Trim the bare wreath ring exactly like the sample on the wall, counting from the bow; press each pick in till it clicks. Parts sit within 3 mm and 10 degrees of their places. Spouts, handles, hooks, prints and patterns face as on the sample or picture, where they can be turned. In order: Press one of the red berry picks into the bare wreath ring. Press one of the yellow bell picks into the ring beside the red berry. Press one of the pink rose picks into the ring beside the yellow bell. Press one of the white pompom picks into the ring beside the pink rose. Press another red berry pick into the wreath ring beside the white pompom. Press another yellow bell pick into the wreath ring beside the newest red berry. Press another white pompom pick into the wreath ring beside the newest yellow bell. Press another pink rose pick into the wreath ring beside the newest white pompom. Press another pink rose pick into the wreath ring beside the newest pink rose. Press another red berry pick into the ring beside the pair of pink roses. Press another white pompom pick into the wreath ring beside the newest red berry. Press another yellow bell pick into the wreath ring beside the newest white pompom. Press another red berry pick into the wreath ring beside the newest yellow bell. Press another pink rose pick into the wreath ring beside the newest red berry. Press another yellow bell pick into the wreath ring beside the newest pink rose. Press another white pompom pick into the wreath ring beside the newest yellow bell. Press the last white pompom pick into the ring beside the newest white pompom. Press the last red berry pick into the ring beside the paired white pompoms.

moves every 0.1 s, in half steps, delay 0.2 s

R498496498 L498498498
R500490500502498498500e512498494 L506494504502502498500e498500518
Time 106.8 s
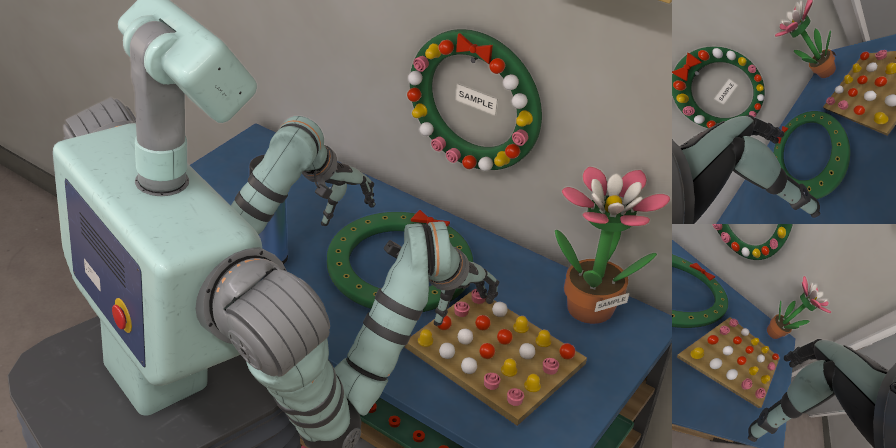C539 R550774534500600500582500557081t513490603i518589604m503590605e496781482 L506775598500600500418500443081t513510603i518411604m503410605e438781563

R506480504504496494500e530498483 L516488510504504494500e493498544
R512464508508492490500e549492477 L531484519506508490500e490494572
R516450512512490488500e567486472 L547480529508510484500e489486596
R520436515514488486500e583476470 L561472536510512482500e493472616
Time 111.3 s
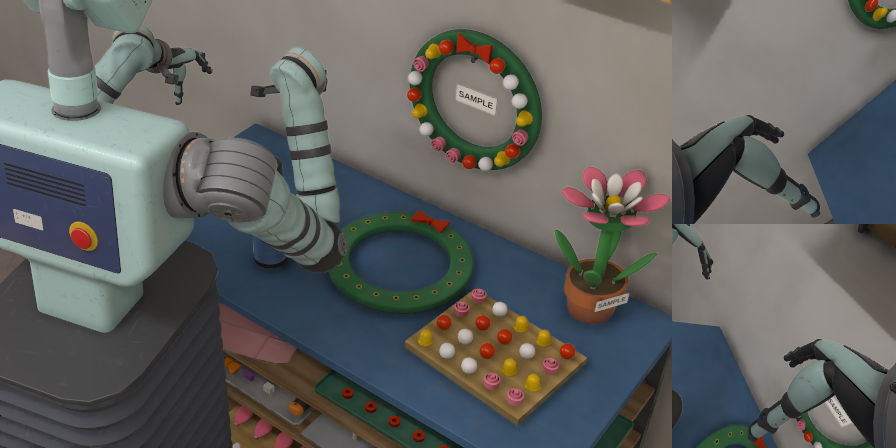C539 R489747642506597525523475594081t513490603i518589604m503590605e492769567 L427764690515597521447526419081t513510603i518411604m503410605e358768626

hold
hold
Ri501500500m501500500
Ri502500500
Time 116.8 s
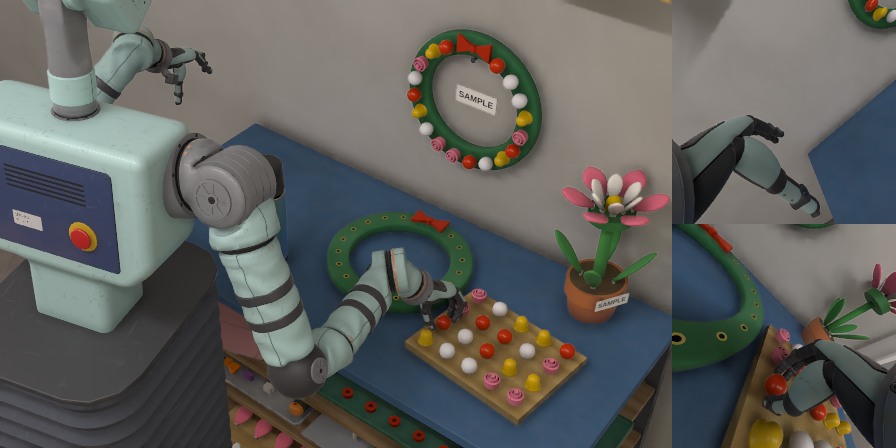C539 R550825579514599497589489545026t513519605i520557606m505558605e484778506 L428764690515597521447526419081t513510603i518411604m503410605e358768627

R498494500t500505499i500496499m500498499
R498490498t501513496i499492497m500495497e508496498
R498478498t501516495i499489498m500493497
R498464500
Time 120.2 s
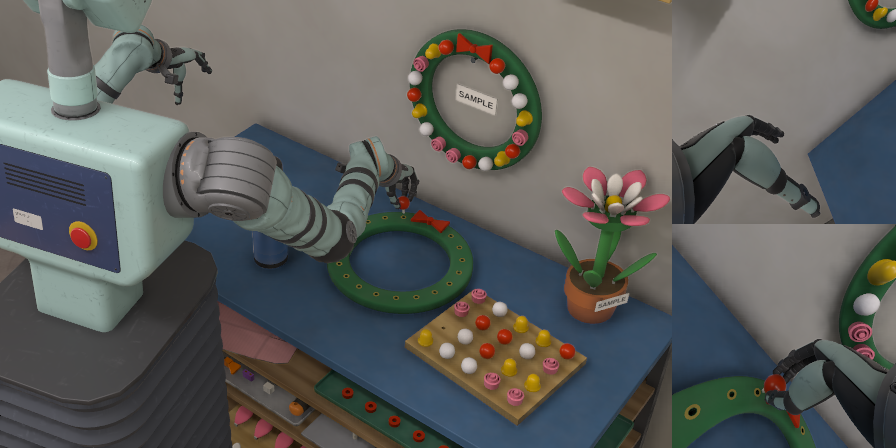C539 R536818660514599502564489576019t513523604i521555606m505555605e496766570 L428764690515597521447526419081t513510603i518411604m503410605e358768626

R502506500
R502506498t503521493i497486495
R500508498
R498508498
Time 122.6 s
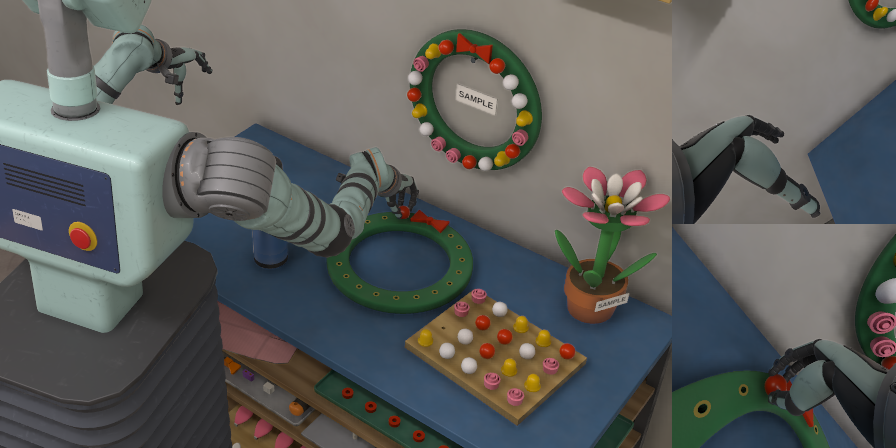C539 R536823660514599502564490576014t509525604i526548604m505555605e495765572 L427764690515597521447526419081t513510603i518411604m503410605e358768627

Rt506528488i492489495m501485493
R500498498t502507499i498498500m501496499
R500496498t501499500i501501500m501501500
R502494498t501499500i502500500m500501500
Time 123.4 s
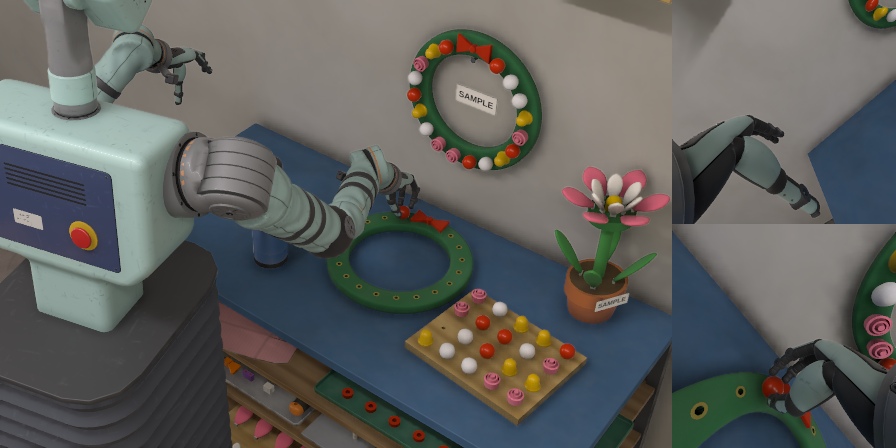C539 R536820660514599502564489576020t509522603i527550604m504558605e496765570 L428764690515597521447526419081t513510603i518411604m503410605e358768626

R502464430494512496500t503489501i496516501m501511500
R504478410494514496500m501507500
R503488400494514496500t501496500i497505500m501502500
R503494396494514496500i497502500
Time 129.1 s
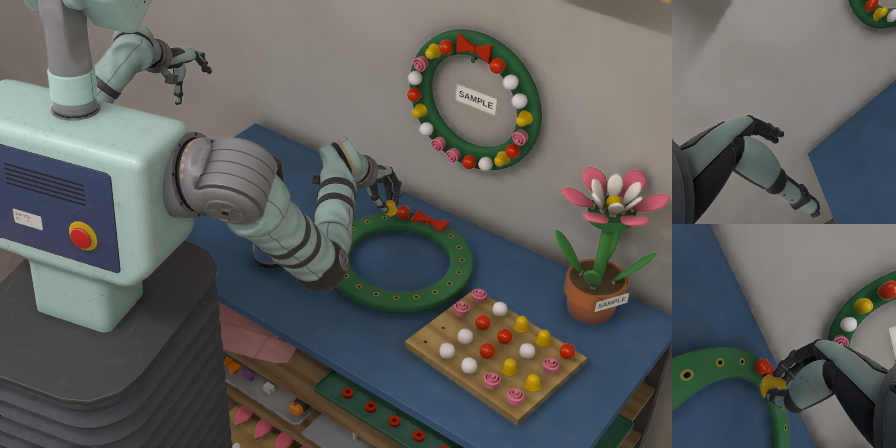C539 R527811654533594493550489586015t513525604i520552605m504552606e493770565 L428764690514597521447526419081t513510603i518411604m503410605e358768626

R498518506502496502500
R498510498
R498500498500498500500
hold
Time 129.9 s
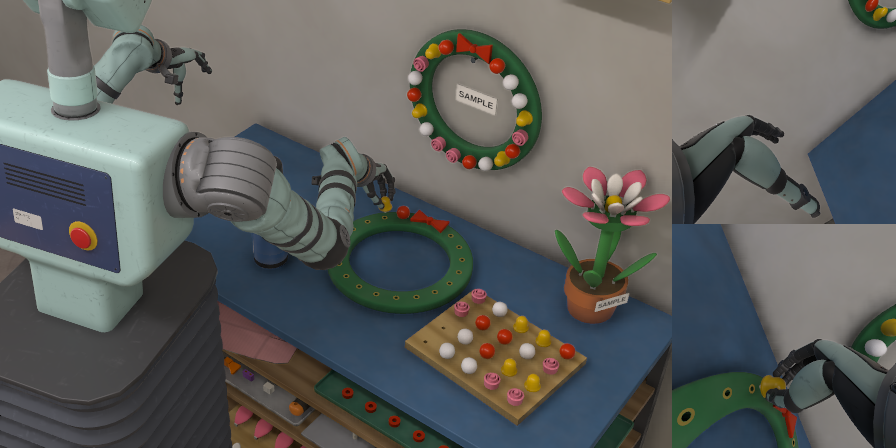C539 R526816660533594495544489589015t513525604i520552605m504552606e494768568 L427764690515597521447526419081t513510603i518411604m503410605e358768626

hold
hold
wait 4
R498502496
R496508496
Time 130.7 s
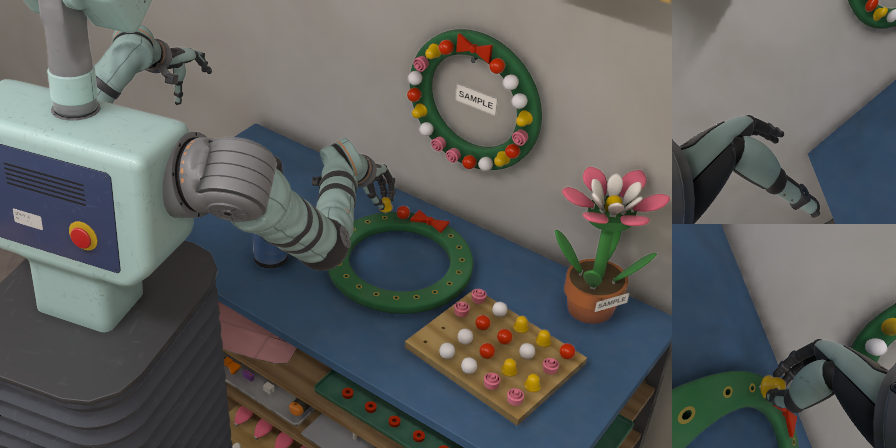C539 R526817660533594495544489589015t513525604i520552605m504552606e494768567 L427764690515597521447526419081t513510603i518411604m503410605e358768626

R496508498
R498508500
R500508500
R502506498
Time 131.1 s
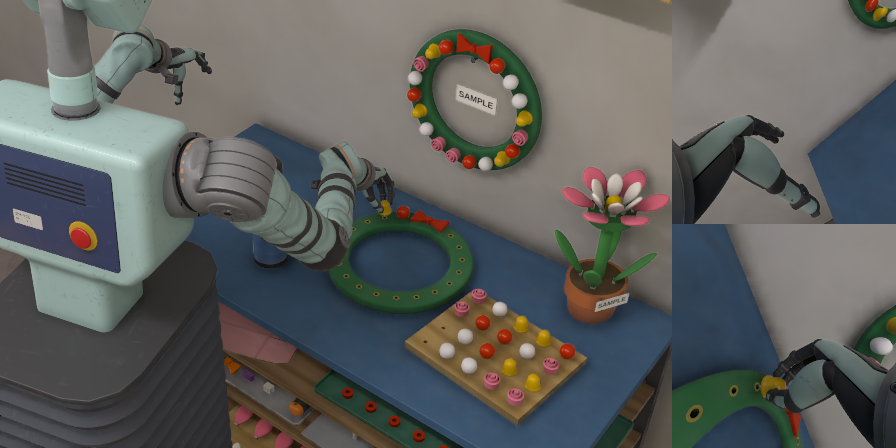C539 R526819659533594495544489589015t513525604i520552605m504552606e493769568 L427764690515597521447526419081t513510603i518411604m503410605e358768626

R500506498
R500508498t500522492m501487494
hold
hold
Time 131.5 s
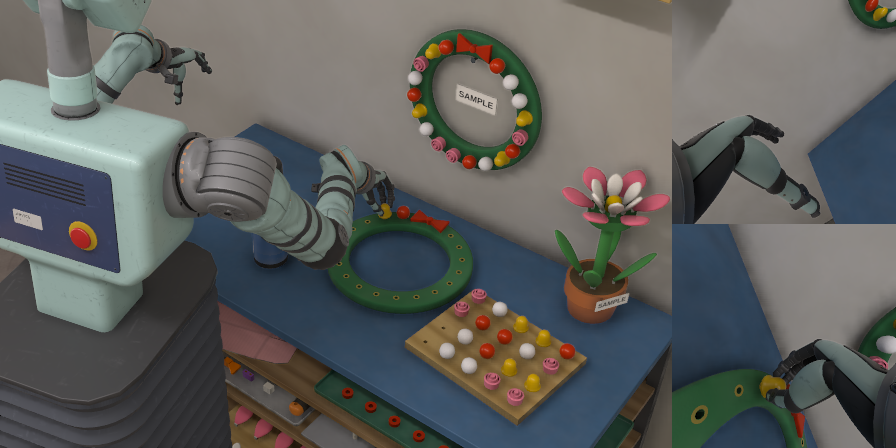C539 R526821660533594495544489589015t513525604i520552605m505552606e493768568 L427764690515597521447526419081t513510603i518411604m503410605e358768626

hold
R498498498t502526489i498488495m498485493
R498502498t505537480i497482492m497479489
R498506496t506539478i497481491m497478488
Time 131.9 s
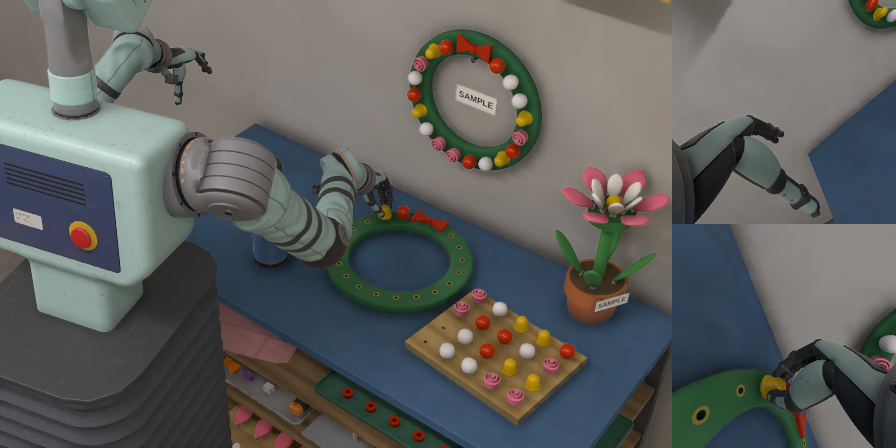C539 R526822660533594495544489589015t512525604i520551605m507553606e493768568 L427764690515597521447526419081t513510603i518411604m503410605e358768626

R500508496t506540478i497480491m497476487
R500510496
R498510496
R502512494
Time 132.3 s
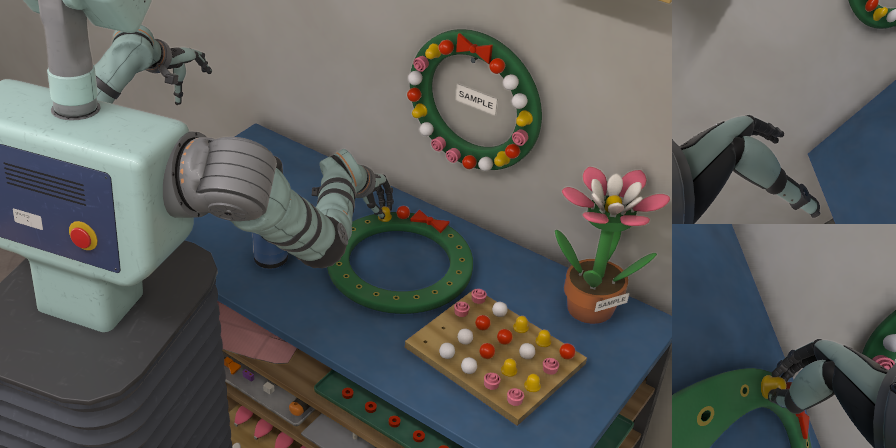C539 R525823660533594495544489589014t509526604i517551605m506553606e493768569 L427764690515597521447526419081t513510603i518411604m503410605e358768626

R504516494t510539478m498475486
R504520492
R504524492
R502500500500500500500
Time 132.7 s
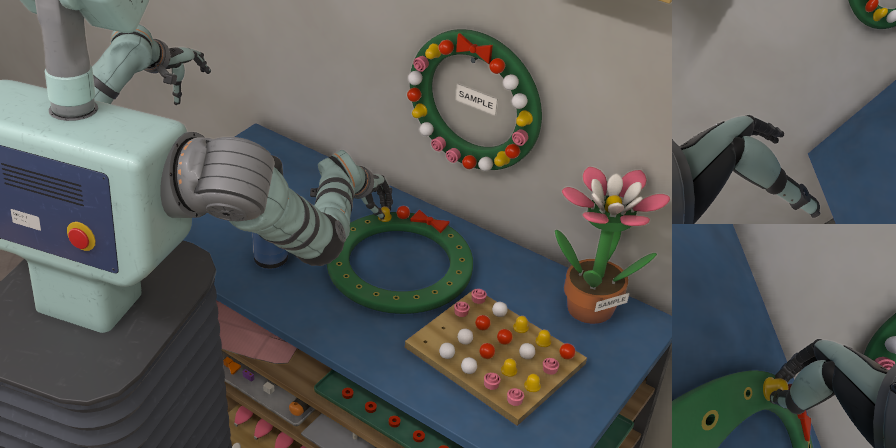C539 R525824660534594496544488589014t508526604i515552605m505554606e492768570 L427764689515597522447526419081t513510603i518411604m503410605e358768626

hold
hold
Rt510540477i502481492m499477487
hold
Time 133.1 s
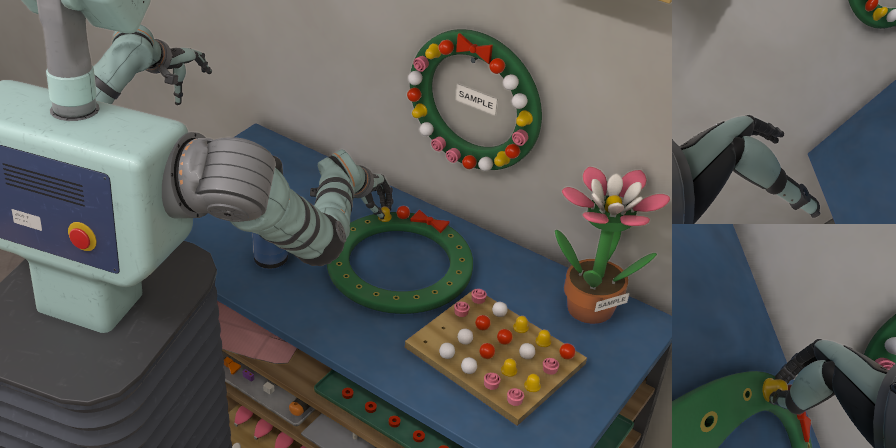C539 R525824661534594496544488589014t508525604i515551604m504552606e492768570 L428764690515597521447526419081t513510603i518411604m503410605e358768627

hold
Rt509539478m499478487
Rt504521493i502491497m499489495
R502500498t501500500i500501500m501500500
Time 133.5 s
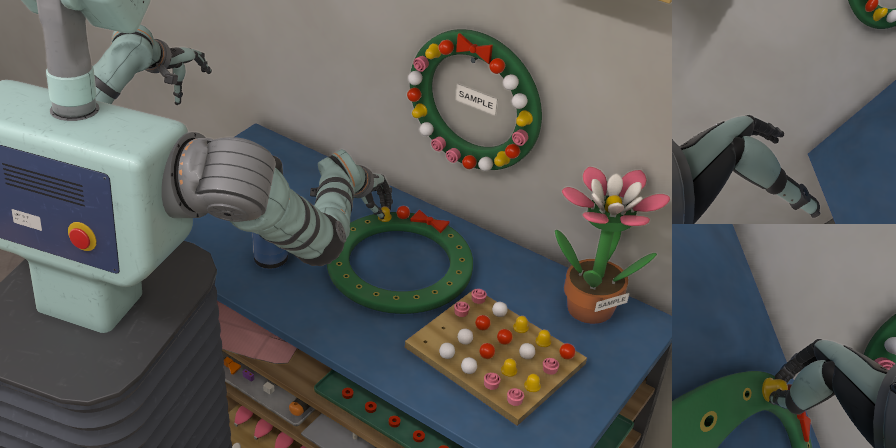C539 R525824661534594496544488589014t508525604i515551605m504553606e492768570 L427764690515597521447526419081t513510603i518411604m503410605e358768627

R502498498t500499500m501501500
R502494498t500499500i499502500m501501500
R502484498t500499500i499502500m500502500
R502470494t500498500i499503500m500503500
R510456482502504502500t502492499i500510500m500508499
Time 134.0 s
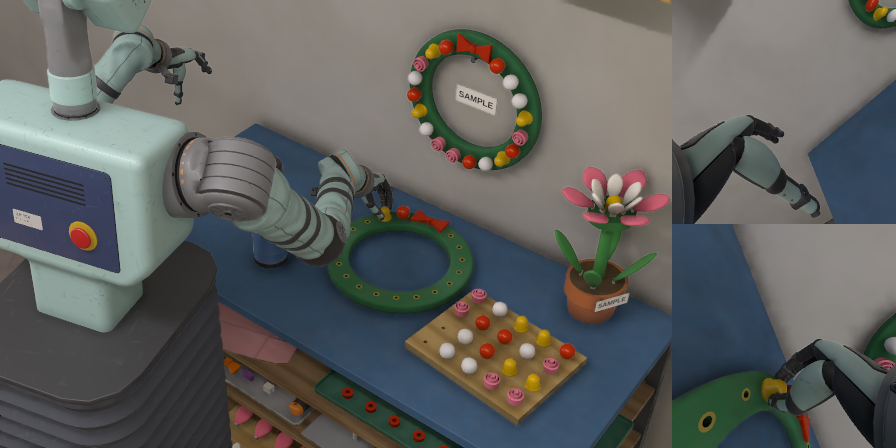C539 R525823661533594496544489589019t508522604i515553605m505555607e492768569 L428764690515597521447526419081t513510603i518411604m503410605e358768627

R521452465504508504500t503488500i502516501m500512499
R536462445504512506500t504487500i502517500m500513499
R548476427504512506500i502511500
R554488418504512506500i503504499
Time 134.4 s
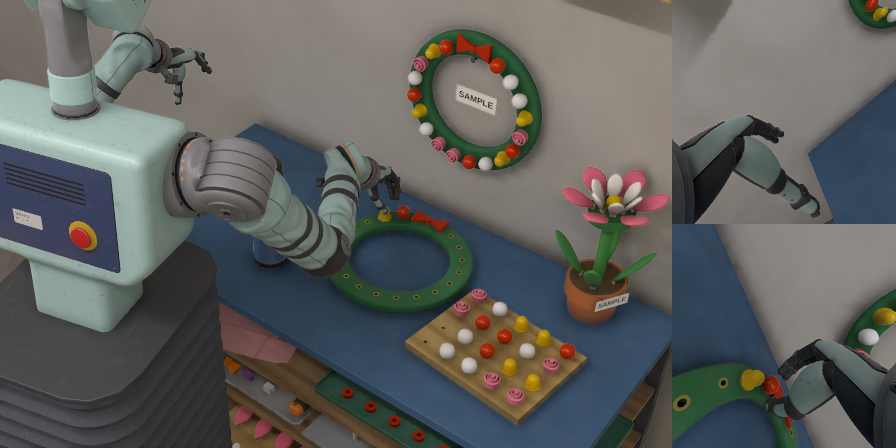C539 R530814654530595496549488586042t511512604i517567606m505566606e495771561 L427764690515597521447526419081t513510603i518411604m503410605e358768626

R556494418504512506500i503500500
R556496418504512506500t501500500e526504435
R556496418504514506500e524500435
R554498418504514506500e520498437
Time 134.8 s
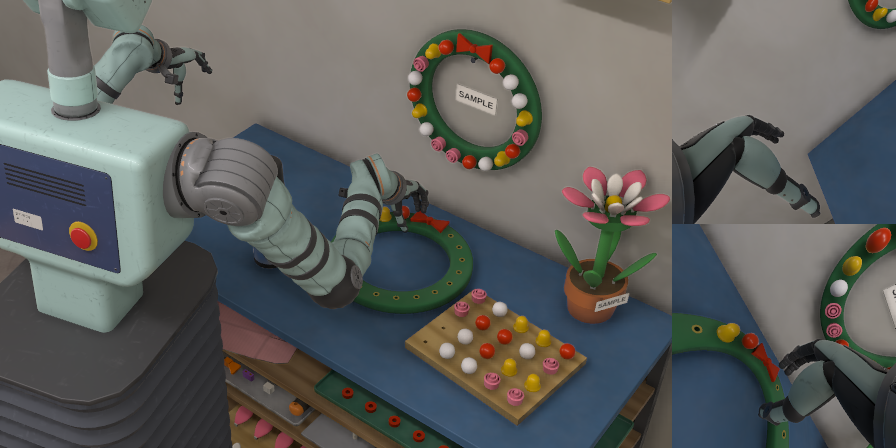C539 R542813636526597497557487581051t512507604i520571605m505571606e500774546 L428764690515597521447526419081t513510603i518411604m503410605e358768626

R554498418504512506500
R556498416504512506500
R554500418504512504500
R554504420504512504500
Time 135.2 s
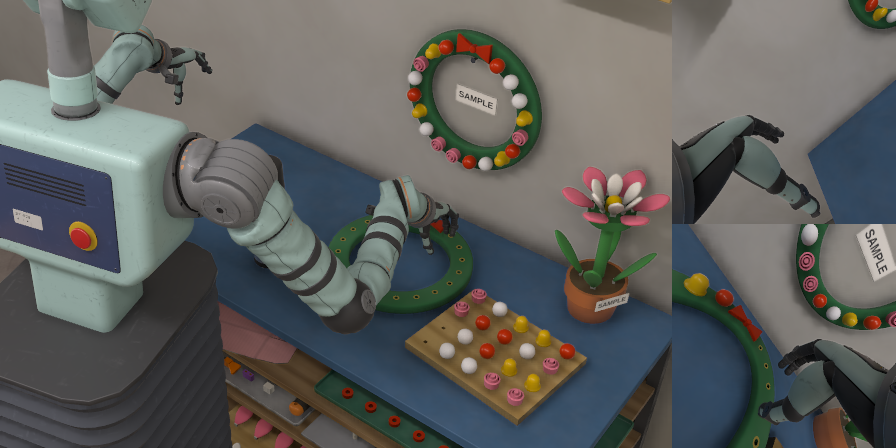C539 R556813615520598498566488574050t513508604i520571605m505571606e504773532 L428764690515597521447526419081t513510603i518411604m503410605e358768626

R554508420504512506500
R544512435504512506500
R531516451502510504500
R517516472502506502500
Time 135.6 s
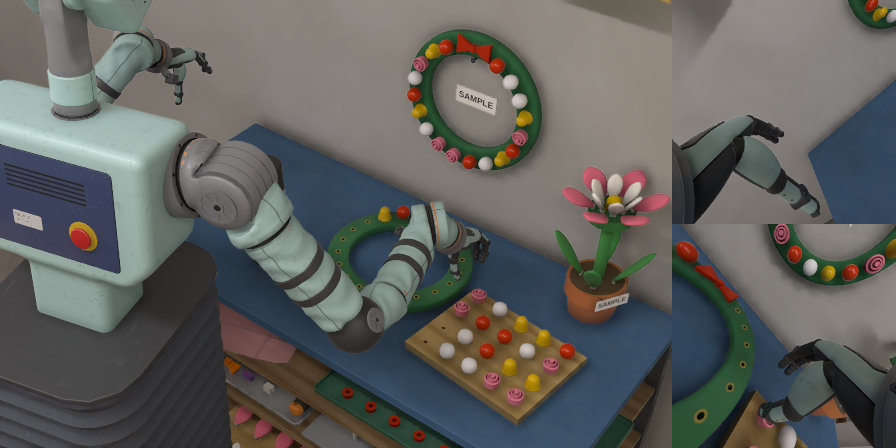C539 R566815601516599500572488568050t513508604i520571605m505571606e507770521 L428764689515597521447526419081t513510603i518411604m503410605e358768627

R506514488502504502500
R500506496
hold
hold
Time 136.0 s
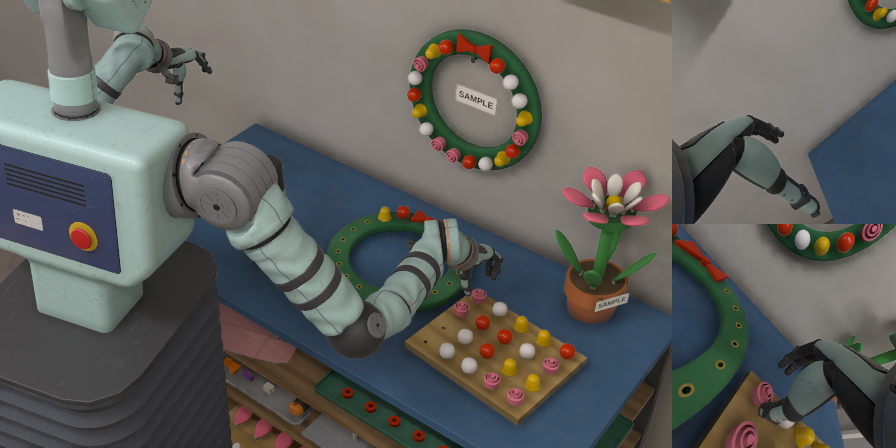C539 R569819598514599501575489565050t513508604i520571605m505571606e507770519 L428764690514597521447526419081t513510603i518411604m503410605e358768627

hold
hold
R496496500
R496494502
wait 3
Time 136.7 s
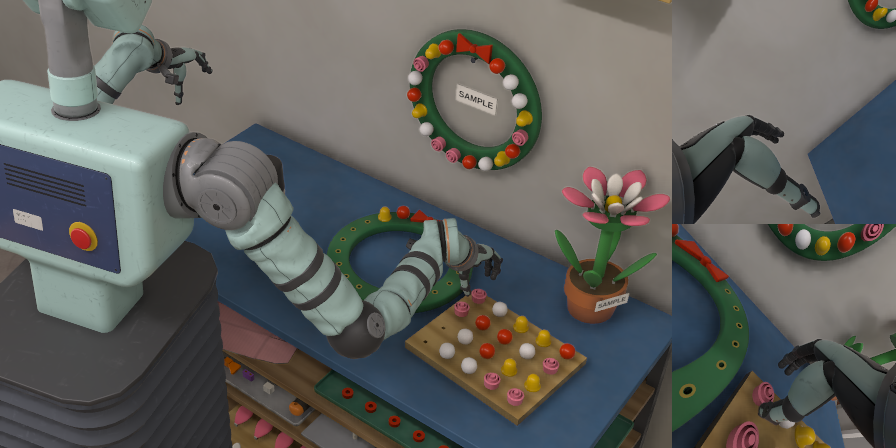C539 R568818598515599501575489565050t513508604i520571605m505571606e506770519 L428764690514597521447526419081t513510603i518411604m503410605e358768627

R498510498t500506500i500495500m500495500
R498522498
R498522498i500495500m500495500
R498518498t500504500i500495500m500494500
R498512500t500504500i500495500m500494500
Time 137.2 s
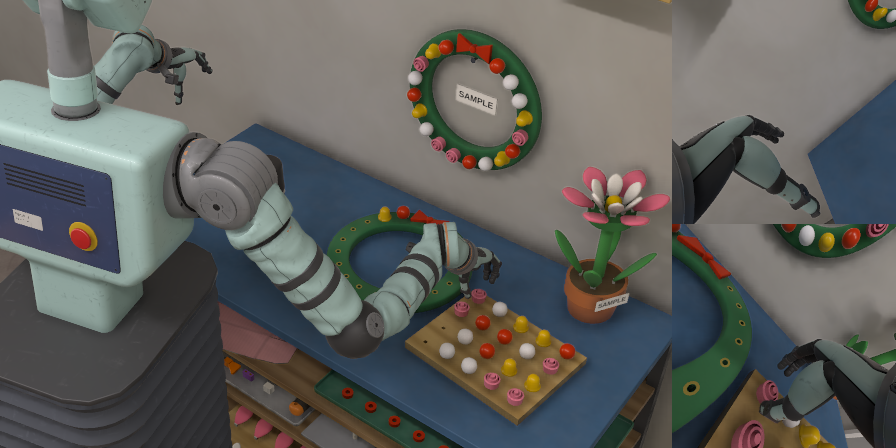C539 R568822598515599501575489565042t513512604i520567605m505567606e506771520 L428764690514597521447526419081t513510603i518411604m503410605e358768627

R498506500t500504500i500495500m500494500
Rt500504500i500495500m500494500
Rt500504500i500495500m500494500
Ri500495500m500494500
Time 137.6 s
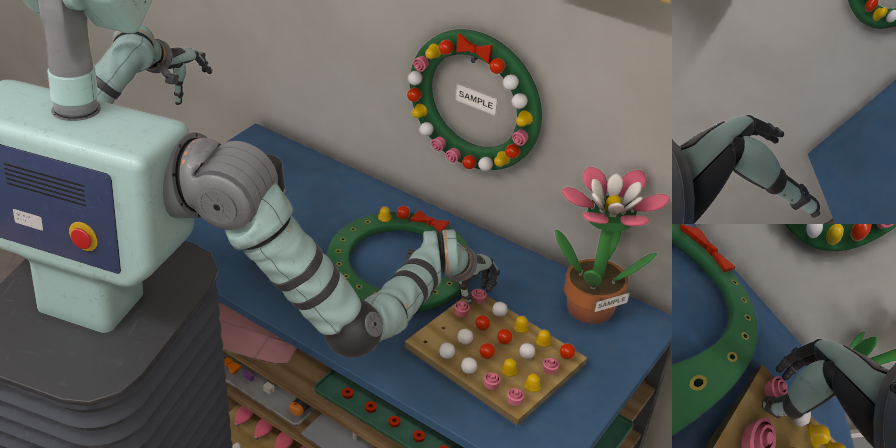C539 R568825598515599501575489565031t513517604i520561605m505560606e505771521 L428764690514597521447526419081t513510603i518411604m503410605e358768627

Rt500504500i500495500m500494500
Rt500499500i500495500m500499499
Ri500495500
R500494498i500495500
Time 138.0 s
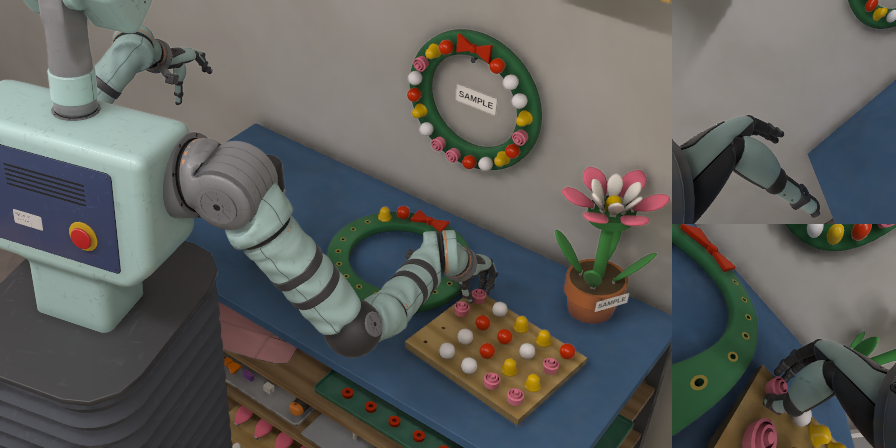C539 R568825598515599501575489565023t513519605i520555605m505555606e505771521 L428764690514597521447526419081t513510603i518411604m503410605e358768626

R500488498i500495500
R498476500i500494500
R496464502t500502500i500499500
R488450508500492500500t500509498i499497498m500497499
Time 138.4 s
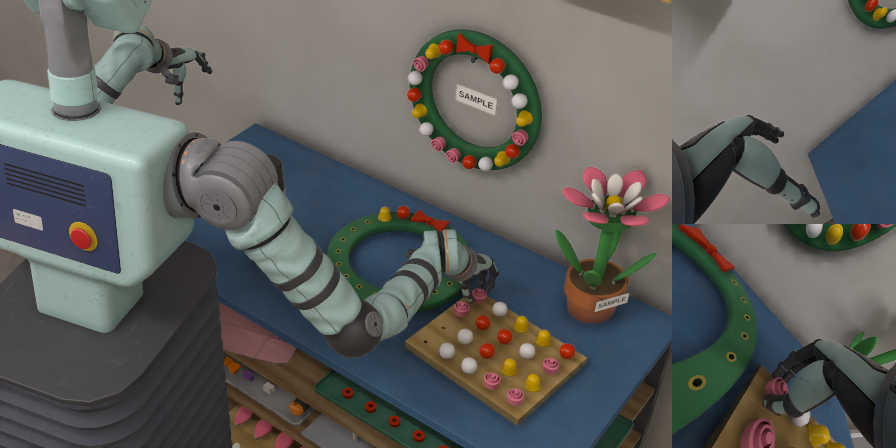C539 R569824598514599501575489565023t513517604i520550606m505555605e506771520 L428764690514597521447526419081t513510603i518411604m503410605e358768627

R477440521500482500500t501513498i499496498m500496499
R457448543500476500500
R442464566500474500500t501512498i499494498m500495499
R432478576500474500500t501513497i498492497m500494498
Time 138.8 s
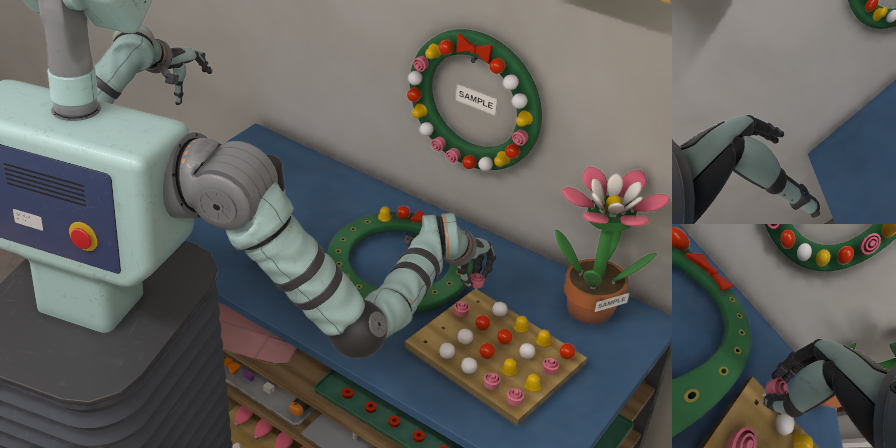C539 R565813601515599502569489572019t513520604i520549605m505554605e508769519 L428764689514597521447526419081t513510603i518411604m503410605e358768626

R428486578500472500500t501514496i498491497m500493497
R428492578500472500500
R430496576500472500500
R430496576500472500500
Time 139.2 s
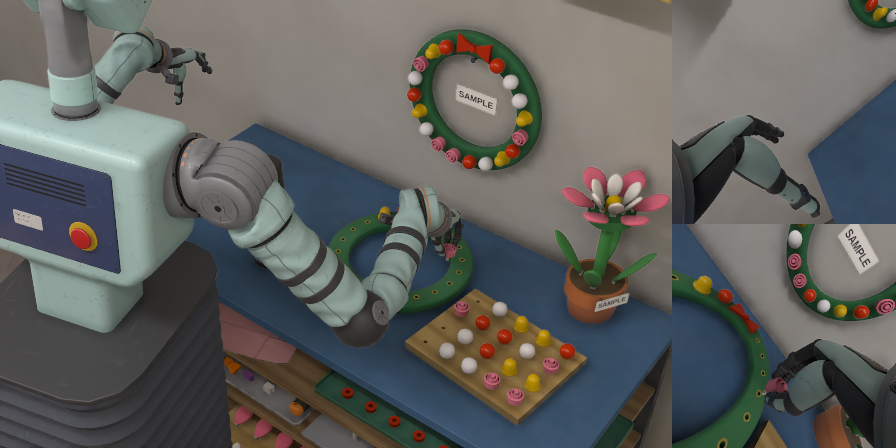C539 R550810618514599504552489584016t513522604i520548605m505553604e508770528 L428764690514597521447526419081t513510603i518411604m503410605e358768627

R428496578502474500500t502515496i498492497m499494498
R430496578502474500500t502513497i499493497m499495498
R430498578500472500500t502515496i499492497m500495498
R430502576500472500500t502516495i499491496m500494497
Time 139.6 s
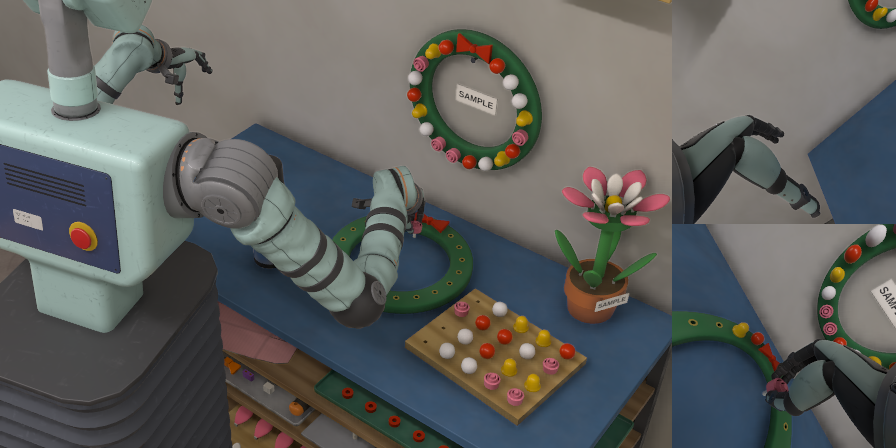C539 R535810636513599507534488593014t513523604i519548605m505551604e507771540 L428764690514597521447526419081t513510603i518411604m503410605e358768626

R432508572502474502500t502517494i498490496m500493497
R446516558500476500500t502520494i497488496m499491497
R461524541500480500500
R479522521502486500500
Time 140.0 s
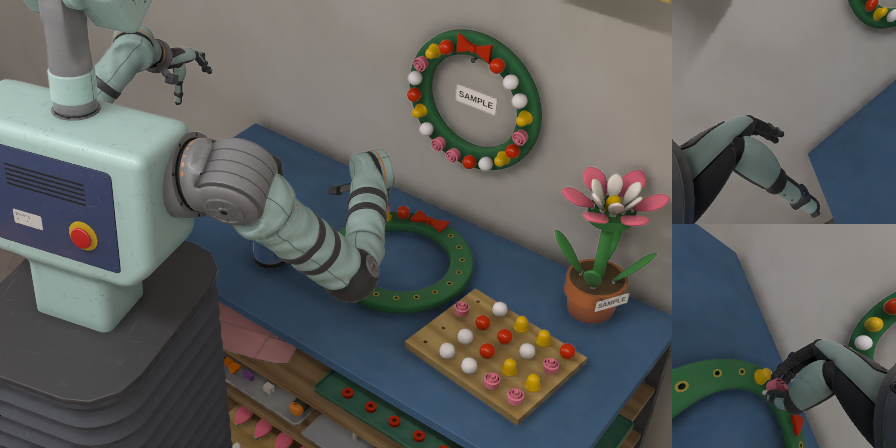C539 R520812652512599510514489598012t513524604i520547605m505551604e504769554 L428764690514597521447526419081t513510603i518411604m503410605e358768626

R494516506
Rt501516495i499489496m500494498
Rt501513496i500491496m501496498
hold
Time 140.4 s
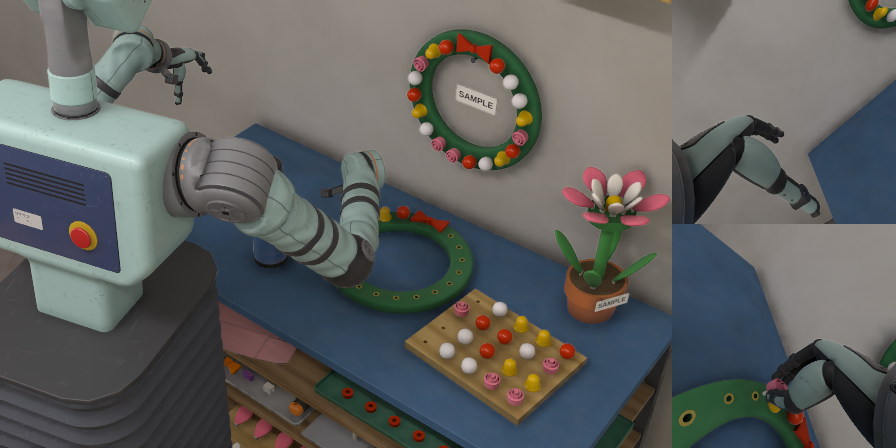C539 R517817657511599511506488599011t513524604i519547605m504550604e503768557 L428764690515597521447526419081t513510603i518411604m503410605e358768626

Rm500495498
Ri498493497
hold
R500498496
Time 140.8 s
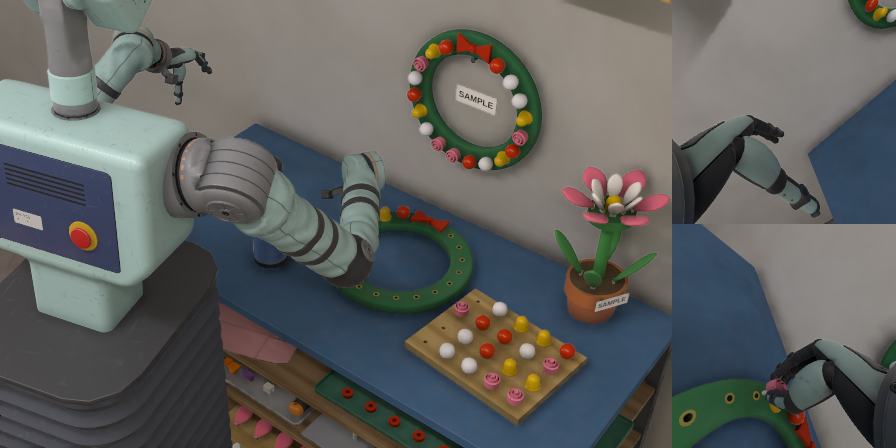C539 R517817657511599511506488599012t513524604i521546605m505551604e503768556 L428764690515597521447526419081t513510603i518411604m503410605e358768626

hold
hold
hold
hold
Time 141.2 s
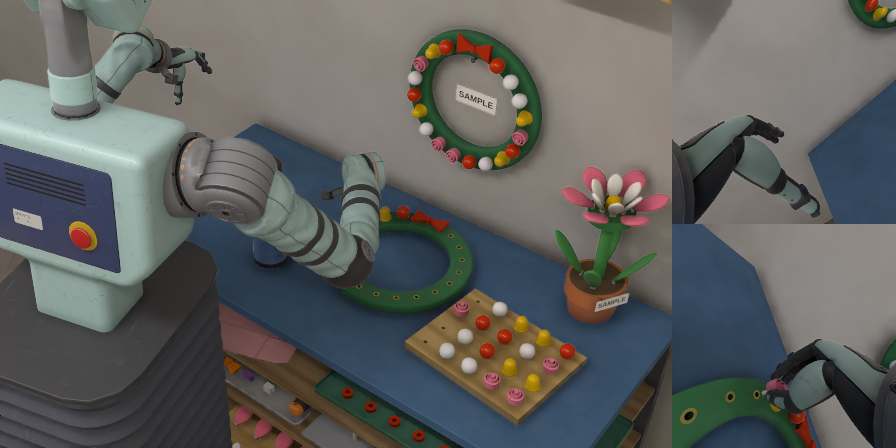C539 R517817657511599511506488599012t513524604i520547605m505551605e503768556 L428764690515597521447526419081t513510603i518411604m503410605e358768626

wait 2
R496500498
R494504498
R496506498
R500508500
R500508502
R500506502
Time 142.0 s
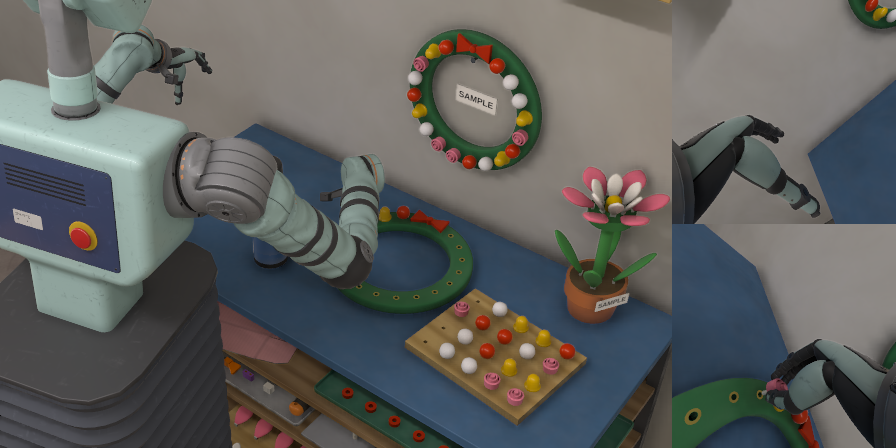C539 R516819656511599511506488599012t513524604i520547605m505551605e503769557 L428764690515597521447526419081t513510603i518411604m503410605e358768626

R500506500
R498506498
R498506496t501515495i498491497m500494497
Rt502517495m500493497
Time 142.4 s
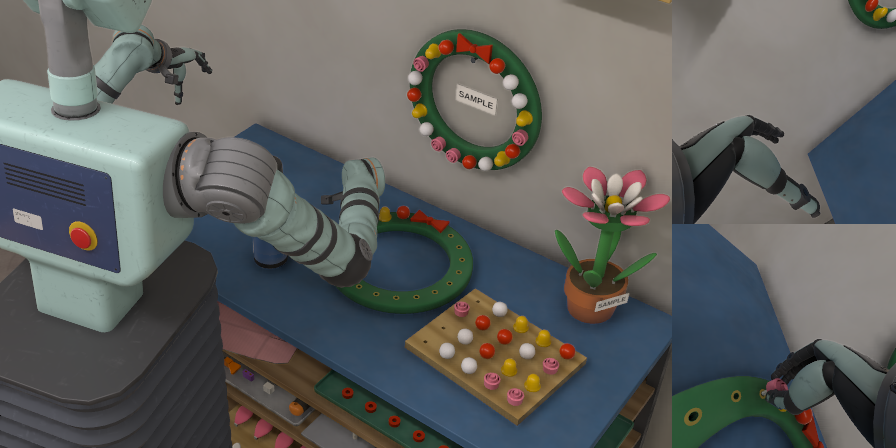C539 R517821657511599511506488599012t513524604i520547605m505551604e502768557 L427764690515597521447526419081t513510603i518411604m503410605e358768626

Rt502519494i497489496m500492497
Rt501514496i498492497m500494498
Rt502517494i498491496m499493497
R498500498t503526489i497486493m499489494
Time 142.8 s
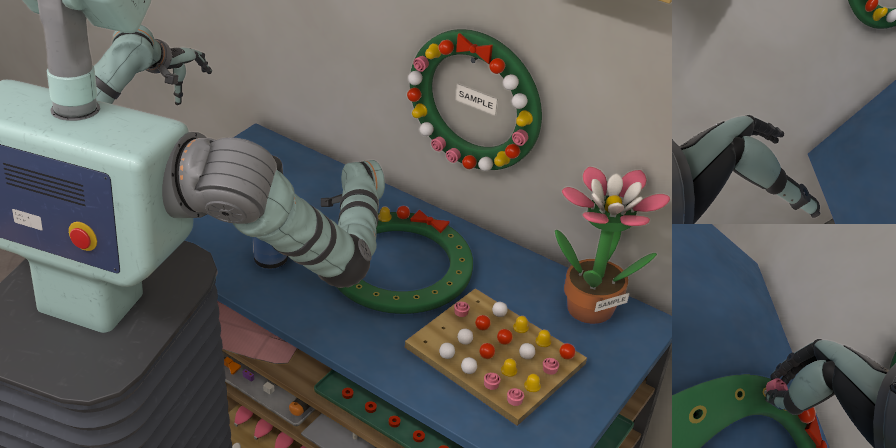C539 R517822657511599511506488599012t513524604i520546605m506550604e502769557 L428764690514597521447526419081t513510603i518411604m503410605e358768626

R498506498t503528488i496485493m499488494
R500508500t503529488i496484493m499486494
R500508500
R500510498t503532485i500480491m500487494
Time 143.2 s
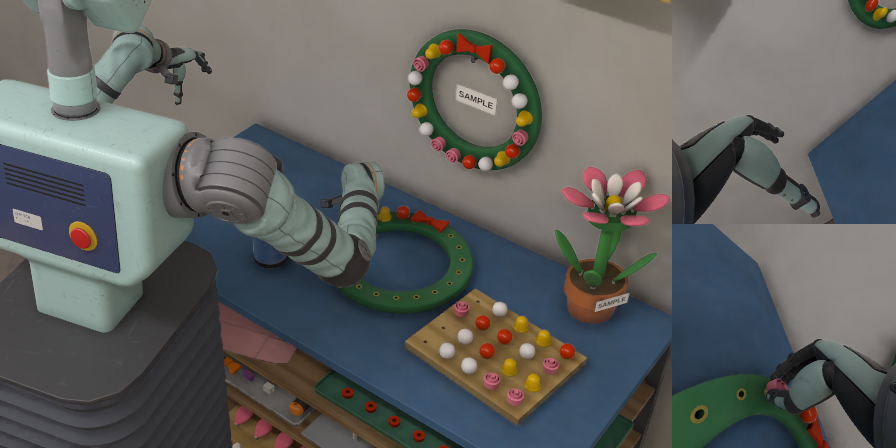C539 R516823657511599511506488599011t513525604i517547605m505549604e502769558 L427764690515597521447526419081t513510603i518411604m503410605e358768626

R502510498t503535482i498478489m500485492
R502514496t504538478i497477487m500483490
R502518496i495478488
R500522496t503537479i495479489
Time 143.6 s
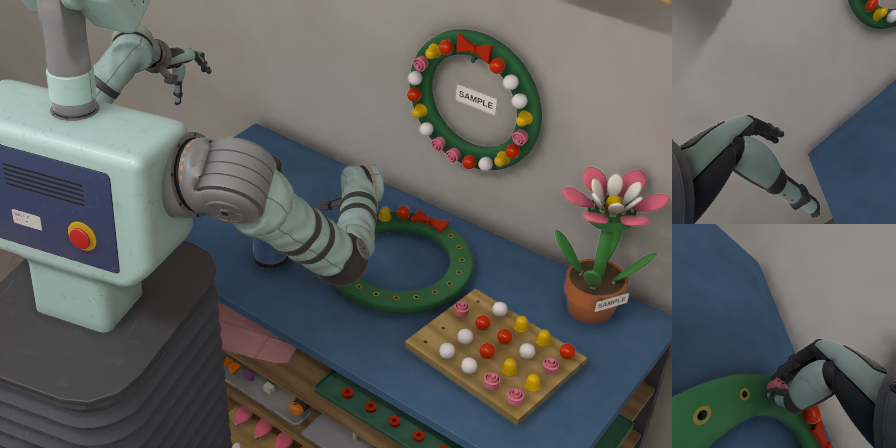C539 R516824657511599511506488599009t514526604i520545605m508548604e502769558 L427764689515597522447526419081t513510603i518411604m503410605e358768626

R502500500500500500500t504537478
R502498500
hold
R502500498500500500500
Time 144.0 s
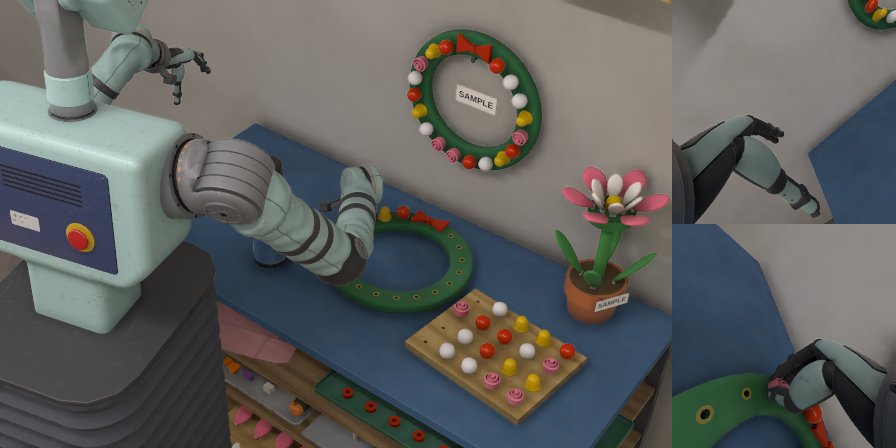C539 R516824657511599511506488599008t514526603i520545605m504549604e501769558 L427764689515597521447526419081t513510603i518411604m503410605e358768627

hold
hold
Rt504537479i495480489
R502500498t501519493i498490496m500492496
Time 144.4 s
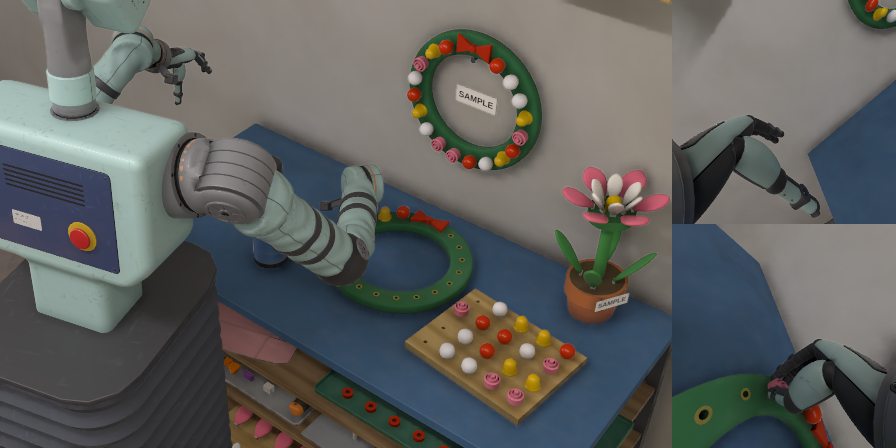C539 R516824657511599511506488599008t514526603i520545605m504549604e502769558 L427764690515597521447526419081t513510603i518411604m503410605e358768627

Rt500499500i499500500m500499500
R502498498498500500500i499501500m500501500
R502496498t500499500i499501500m500501500
R502496496500500500500t500500499i500501499m500502499
R500492496t499499499i500502499m500503499
R500480498t499493500i500513499m500509500
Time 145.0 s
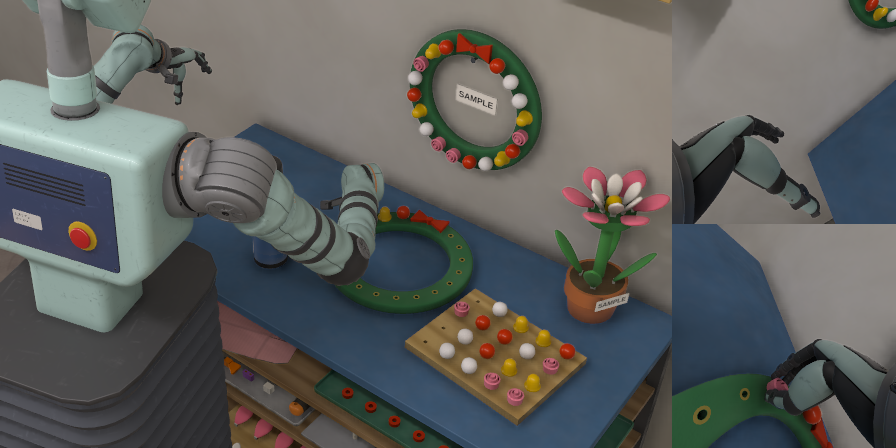C539 R516824657511599510506489599015t514523604i520548606m504551605e502769558 L427764690515597521447526419081t513510603i518411604m503410605e358768626

R502466496t498487500i501519498m501517500
R512456484500508500500t498481500i499523498m501519500
R527454467500516500500t499489501i500513500m501511501
R545464447500518500500t500496501i500505501
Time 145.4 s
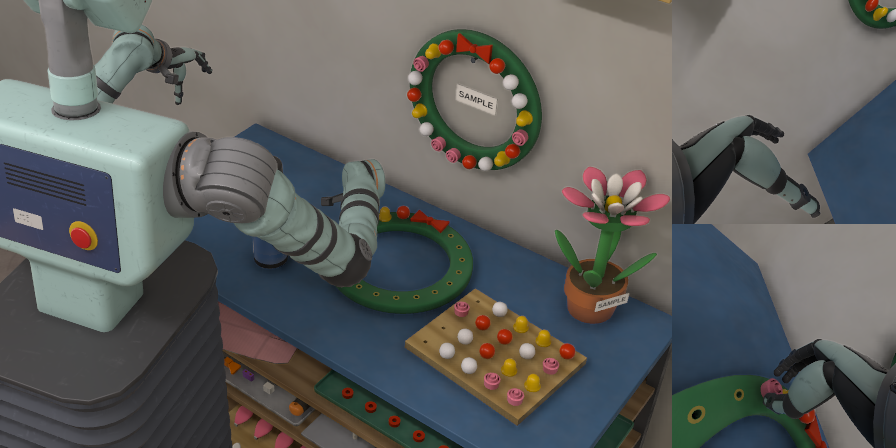C539 R517819656511599511507489599037t513514604i520563605m504564605e503769556 L428764690515597521447526419081t513510603i518411604m503410605e358768626

R558476430500520500500i500499501
R568486422500522500500t500502500
R568494420500522500500
R566496422500520500500
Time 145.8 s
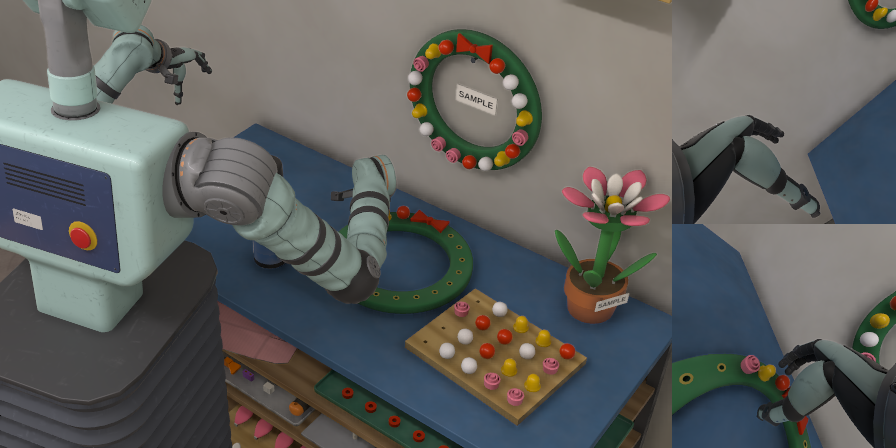C539 R528813644512599509521489597052t513507605i520571605m505571606e507770543 L428764690515597521447526419081t513510603i518411604m503410605e358768626

R566498424500520500500
R566498424500522500500
R568498422500522500500
R566498422500522500500
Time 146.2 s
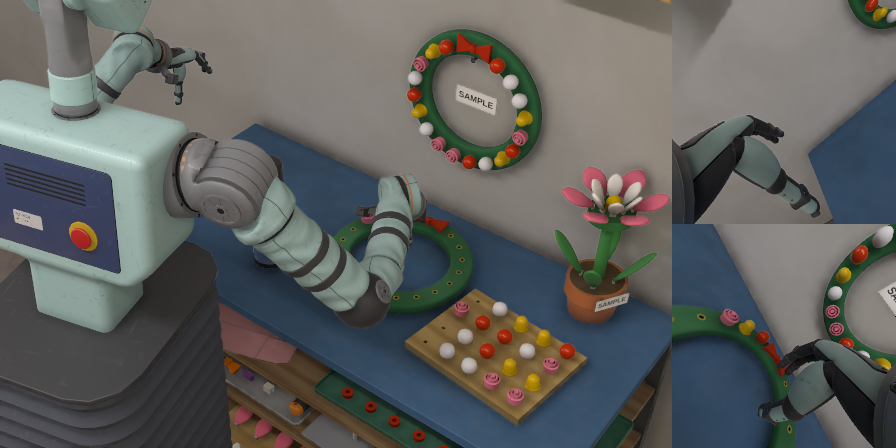C539 R543813627513599507537488592051t513508605i520571605m505571606e510769530 L428764690515597521447526419081t513510603i518411604m503410605e358768626

R566498422498522500500
R566498422498520498500
R566500424500520498500
R566504424500522500500
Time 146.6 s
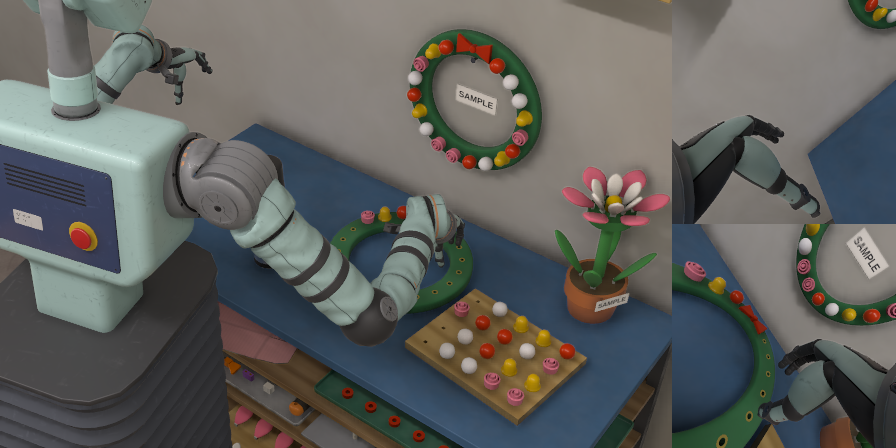C539 R558813610513599505551489585051t513508604i520571605m505571606e512766519 L428764689515597521447526419081t513510603i518411604m503410605e358768626

R562508426500522500500
R550514439500518498500
R539516453498516498500
R521516473498512500500
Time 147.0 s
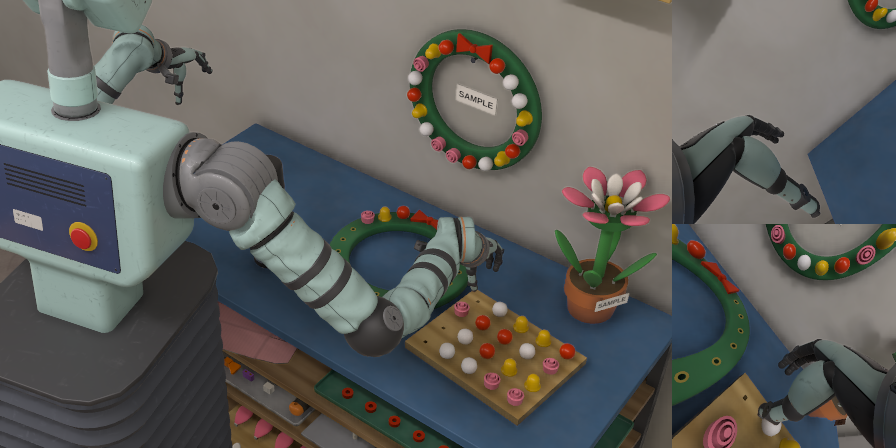C539 R574815592514599503565488575051t513508604i520571605m505571606e513763512 L428764689514597521447526419081t513510603i518411604m503410605e358768627

R508514490500508500500
R500506496
hold
hold
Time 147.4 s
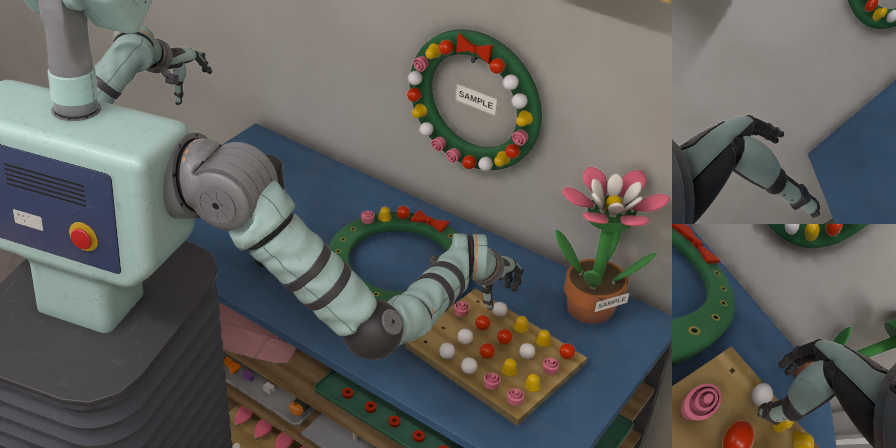C539 R578819588514599501570489571051t513508604i520571605m505571606e512764513 L428764690514597521447526419081t513510603i518411604m503410605e358768627

hold
R498508498t500505500i500495500m501495500
R498520498
R498522500i500495500m500495499
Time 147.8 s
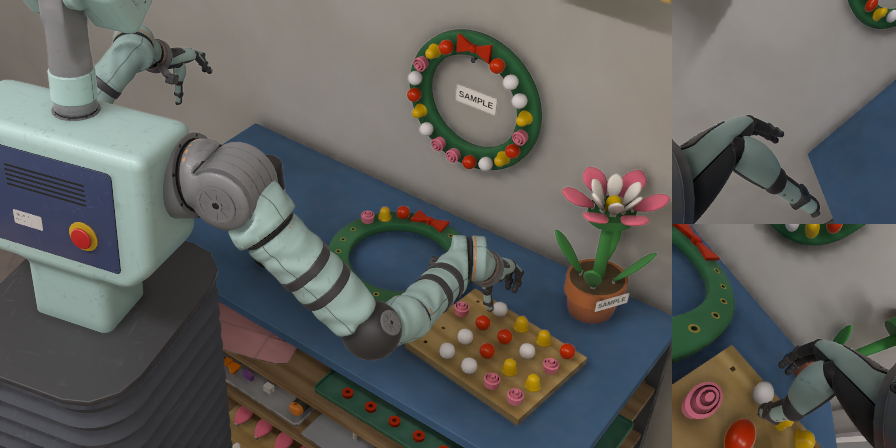C539 R577820588514599501570489571049t513508605i520570605m505571606e512765513 L428764689514597521447526419081t513510603i518411604m503410605e358768627

R498518500t500504500i500495500m500494499
R498510500t500504500i500495500m500495500
R498504498t500504500i500495500m500495500
R498500500t500504500i500495500m500495500
